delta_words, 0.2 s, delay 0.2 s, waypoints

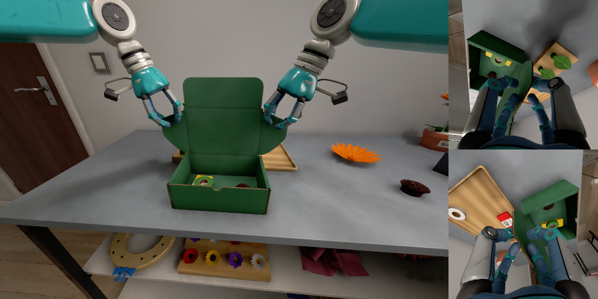R 134 118 378, -32 94 12, -93 -29 -25, 25, tips 0 -20 121, 16 0 120, 0 18 121, -16 0 120. L -145 116 399, 34 94 8, -87 28 39, 26, tips 0 21 122, 19 0 122, 0 -19 122, -19 0 122. Base. Head 8 27. Camera 303, 0 46 89, 100 0 0

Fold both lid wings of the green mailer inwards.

R left 6 near 10 cw 16 close 17t500505498i494500498m500493497r506500498 L right 4 near 12 ccw 16 tipright 1 close 18t500496499i495500498m500505498r505500498 B500500500 E500500
